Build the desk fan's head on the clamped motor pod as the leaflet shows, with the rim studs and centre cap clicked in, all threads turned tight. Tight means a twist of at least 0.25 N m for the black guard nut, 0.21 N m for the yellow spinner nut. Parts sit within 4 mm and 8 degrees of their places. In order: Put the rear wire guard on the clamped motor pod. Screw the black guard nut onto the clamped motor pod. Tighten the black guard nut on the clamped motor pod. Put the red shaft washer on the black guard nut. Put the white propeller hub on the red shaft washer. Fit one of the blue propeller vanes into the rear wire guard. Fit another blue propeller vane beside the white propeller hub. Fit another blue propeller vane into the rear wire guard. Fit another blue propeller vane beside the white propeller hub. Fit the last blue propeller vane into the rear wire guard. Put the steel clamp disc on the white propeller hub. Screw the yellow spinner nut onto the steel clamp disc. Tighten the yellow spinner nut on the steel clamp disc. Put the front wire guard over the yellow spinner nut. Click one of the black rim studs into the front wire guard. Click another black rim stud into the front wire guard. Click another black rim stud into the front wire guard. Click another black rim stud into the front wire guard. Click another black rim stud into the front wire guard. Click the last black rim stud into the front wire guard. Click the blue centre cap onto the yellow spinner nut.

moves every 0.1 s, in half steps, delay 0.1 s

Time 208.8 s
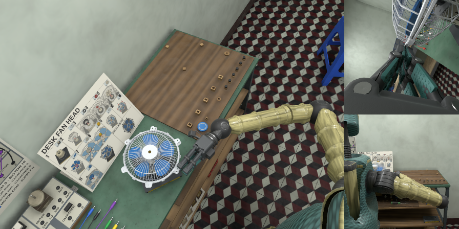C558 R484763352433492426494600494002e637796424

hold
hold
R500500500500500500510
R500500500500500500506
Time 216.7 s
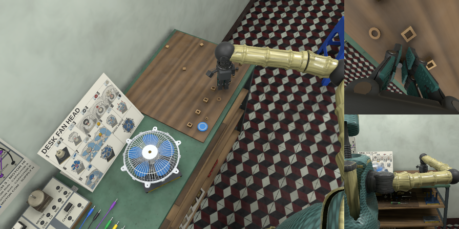C558 R531788466500600500492500600012e648742437

R492478479500488500500
R480478455500474500500e489496503
R468476430500460500500e480498505
R461474412500450500500e476496505
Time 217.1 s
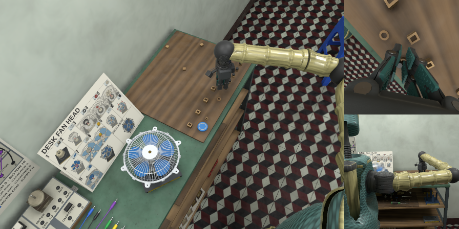C558 R529782461499600500482499598012e647740437

R459472405498446499500e471494506
R459472405498444499500e460498507
R461472407498444499500e460496507
R459472405498444499500e454490507
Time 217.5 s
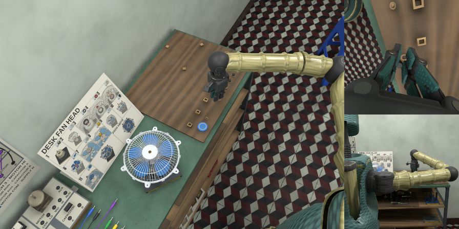C558 R521776441499600501445499584012e641739438

R460472403498444499500e452486507
R457470404498444499500
R457472404498444499500
R459474407500446500500
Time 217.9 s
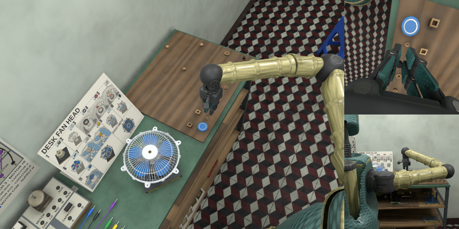C558 R513770420499600500415499553012e630736440

R459470407500446500500e446438501
R461470405498446499500e438442498
R460468403498444499500e430464496
R457472404498444501500e424480494
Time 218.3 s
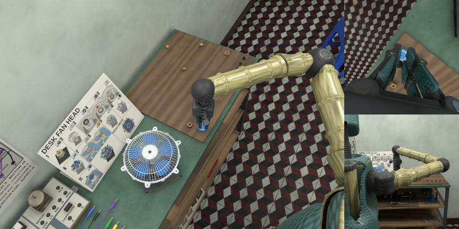C558 R504764399500600500401500514012e616727440

R459474407498446499500e426464491
R461470405498446499500e427448487
R460472401500444500500e422458483
R459474405499444502500e416476480
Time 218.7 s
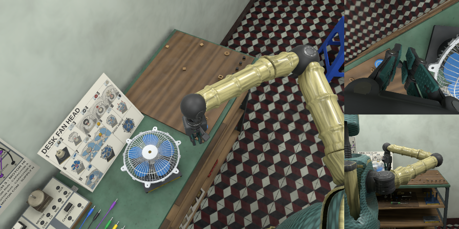C558 R496758378500600500404500472012e599718438

R459478407498444499500e411488478
R459484405498444499500e409496475
R459490405498446499500e410496472
R467494421500456500500e428496475
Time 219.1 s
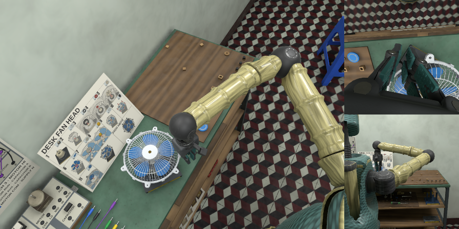C558 R487754358500600500424500435012e580714433

R477498445499468502500e451500482
R489500472498482501500
hold
R500500500
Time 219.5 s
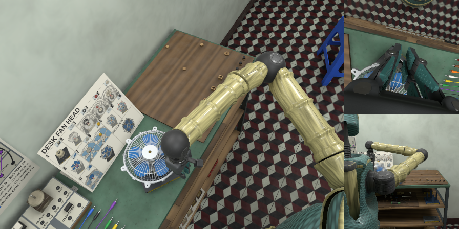C558 R482753345500600499443500418012e568714428

hold
hold
R496502501
R493504504502500501500
R490504505
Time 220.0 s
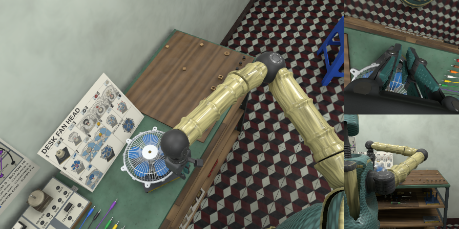C558 R482753345500600499443499418012e568714428

R491504504
R493506502
R495506503
R498506501
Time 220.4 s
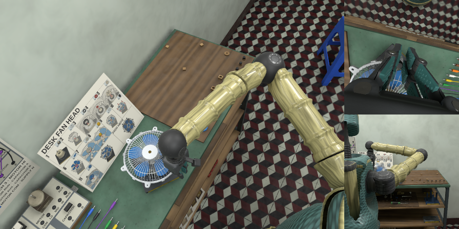C558 R480754346500600500443500418012e567714428

R501508498
R501508498
R500504500
R502502501
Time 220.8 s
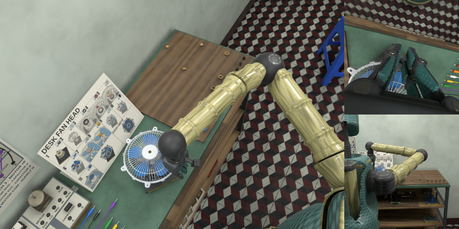C558 R480756346500600500443500418012e567715428

R502504501
R500504500e496508499
R500504500e496508499
R500506500e498506499
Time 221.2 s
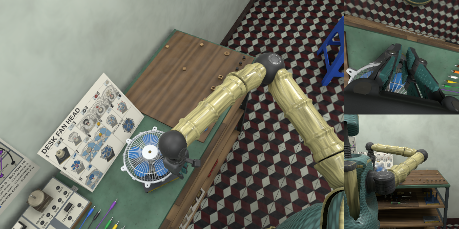C558 R480757346500600500443500418012e567716428

R501508498
R501510498
R500512500
R498514499
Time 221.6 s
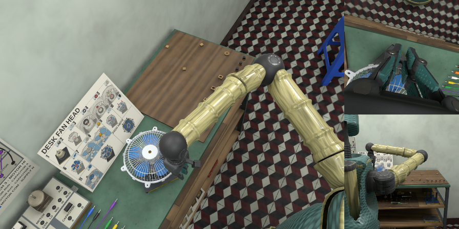C558 R480758346500600500443500418012e567717428

R498516499
hold
hold
R498506499499500498500
